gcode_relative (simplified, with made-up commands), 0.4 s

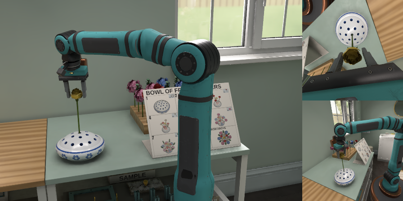R 422 435 1033, 15 -2 -99, 6 100 -1, 56. Base. Camera -901 122 1423, 95 0 -30, 0 -100 -1

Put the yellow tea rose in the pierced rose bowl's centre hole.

G91 G1 X-0.1 Y-0.2 Z-1.0 A0.1 B0.4 C0.0 S68.0
